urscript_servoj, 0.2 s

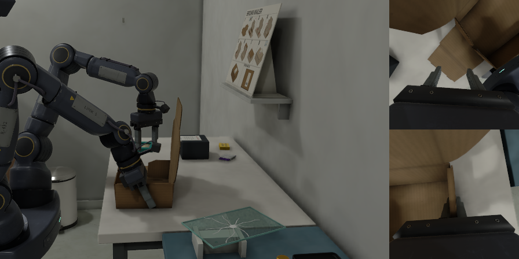R joints -27 22 -8 114 -44 33 49, 482 -120 18, 44 1 -90, 2 -100 0, 10. L joints -9 19 4 89 -22 77 -29, 459 196 104, 0 0 -100, -75 -67 0, 63. Torso joints 340. Base. Camera 505 -1268 496, 8 97 -22, 100 -8 3
servoj([-0.4630, 0.3787, -0.1398, 1.9820, -0.7742, 0.5745, 0.8628]) # right
rq_move(233) # right
servoj([-0.1616, 0.3390, 0.0709, 1.5549, -0.3783, 1.3491, -0.5096]) # left
rq_move(109) # left
set_torso([0.340])
set_base([0.000, 0.000, 0.0000])

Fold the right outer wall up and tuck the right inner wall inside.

servoj([-0.4894, 0.4024, -0.1944, 2.0204, -0.8688, 0.4952, 0.9536]) # right
rq_move(235) # right
servoj([-0.1131, 0.3219, -0.0052, 1.5563, -0.3618, 1.3216, -0.3276]) # left
set_torso([0.338])
set_base([0.000, 0.000, 0.0002])
